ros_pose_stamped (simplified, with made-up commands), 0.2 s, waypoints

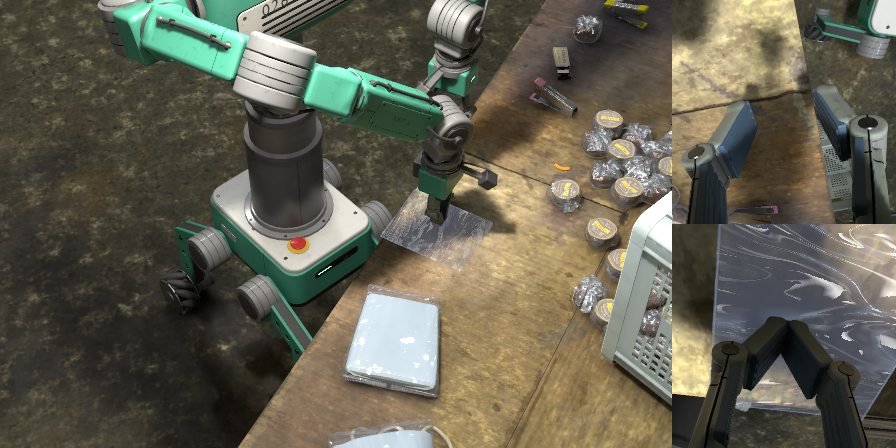R 469 -12 11, 0 -1 -100, 31 -95 1, 0. L 377 97 110, 0 0 -100, -94 -34 0, 40. Base. Camera 1380 -970 1464, -52 42 -74, 65 76 -3
right_pose: {position: {x: 0.4691, y: -0.0123, z: 0.0113}, orientation: {x: 0.987, y: 0.158, z: 0.002, w: 0.003}}
right_gripper: {position: 0.0000}
left_pose: {position: {x: 0.3769, y: 0.0973, z: 0.1101}, orientation: {x: 0.819, y: -0.574, z: -0.001, w: 0.002}}
left_gripper: {position: 0.0397}
base: {forward: 0.0000, left: 0.0000, turn_left: 0.000}

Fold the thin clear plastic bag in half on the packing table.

right_pose: {position: {x: 0.4404, y: -0.0047, z: 0.0099}, orientation: {x: 0.985, y: 0.171, z: -0.001, w: 0.000}}
left_pose: {position: {x: 0.3769, y: 0.0976, z: 0.1100}, orientation: {x: 0.819, y: -0.574, z: 0.000, w: 0.002}}
base: {forward: 0.0000, left: -0.0001, turn_left: 0.000}
